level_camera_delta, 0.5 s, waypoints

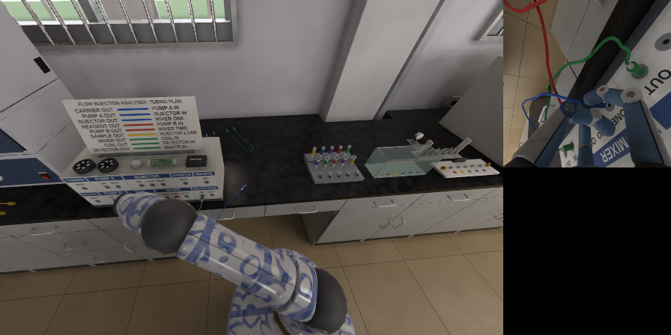R -388 702 408, -2 88 47, -4 -47 88, 14, tips 0 28 102, 8 -1 128, -8 0 129. Base. Head -5 47. Camera 747, 0 73 68, 100 0 0

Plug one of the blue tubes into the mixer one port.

R502500506500500500498t500500500i485500490m513499492 B500500500
